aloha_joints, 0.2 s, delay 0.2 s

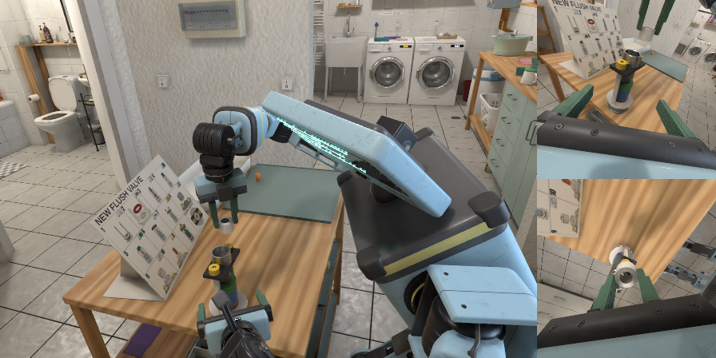R joints 150 20 -92 87 -63 98 134, 496 -66 1070, 0 1 -100, -91 -42 0, 36. L joints 125 69 -98 128 -49 18 -44, 464 113 985, 29 -91 -30, -95 -30 2, 110. Torso joints 337. Base. Camera 327 641 1553, 7 -88 -47, -100 -5 -6
[2.190, 1.199, -1.713, 2.241, -0.856, 0.317, -0.776, 1.00, 2.618, 0.355, -1.612, 1.525, -1.106, 1.710, 2.331, 0.33, 0.337, 0.000, 0.000, 0.000]

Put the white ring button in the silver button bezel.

[2.190, 1.198, -1.713, 2.241, -0.856, 0.317, -0.776, 1.00, 2.603, 0.220, -1.617, 1.393, -1.117, 1.694, 2.361, 0.23, 0.337, 0.000, 0.000, 0.000]
